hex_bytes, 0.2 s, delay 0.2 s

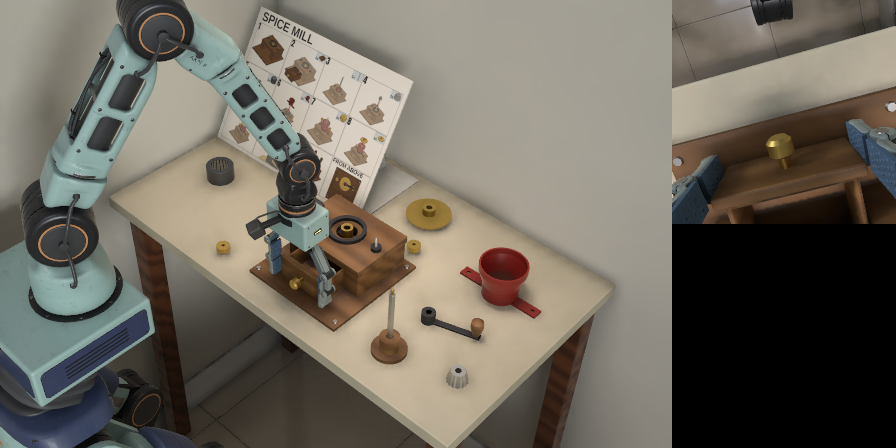R -61 1209 1226, 0 100 0, -72 0 69, 111. Base. Camera 1240, 0 66 75, 100 0 0

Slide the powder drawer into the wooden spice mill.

78A7FD80180080080043A800800800
